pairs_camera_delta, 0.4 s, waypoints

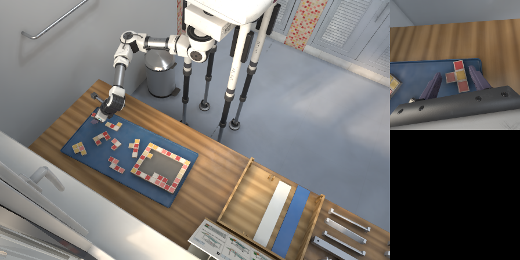R -502 -70 1459, -64 24 73, 27 -82 51, 65. Base. Camera 1263, 5 -52 -85

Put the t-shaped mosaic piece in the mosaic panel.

position x=+0 y=+1 z=+1 grip=-24
